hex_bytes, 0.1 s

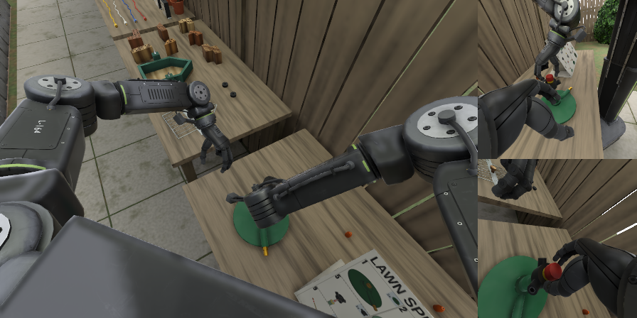R 79 583 255, 1 100 0, 38 0 92, 39, tips 13 14 104, 20 65 105, 5 65 105, -8 34 54, -19 34 47. L -74 545 342, -21 86 -47, -92 0 40, 53, tips 13 -6 105, 20 -72 105, 5 -72 105, -8 -34 55, -18 -33 50. Base. Camera 770, 0 83 55, 100 0 0

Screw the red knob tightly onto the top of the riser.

7FB7FA7FE8037FC69987A8008008008008008008008008008008008008008008008017FC7FF800800800568800800800800800800800800800800800800800800800800800800
